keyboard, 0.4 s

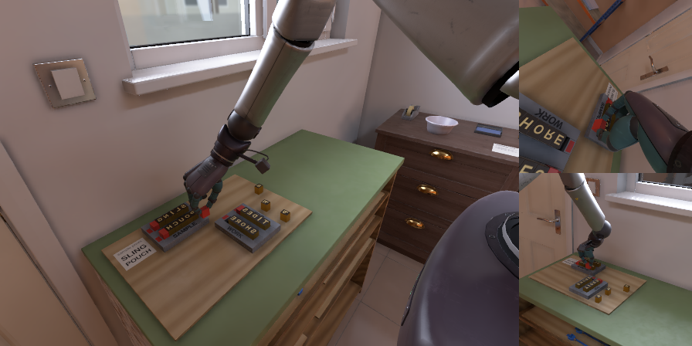R -148 421 523, -19 96 20, -71 1 -70, 7, tips 15 31 124, 16 61 125, 7 44 64, -10 42 57, -22 41 52. Base. Camera 1361, -1 52 85, 100 2 0

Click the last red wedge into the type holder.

> d33 w9 q1 x7 little 0 1 -1
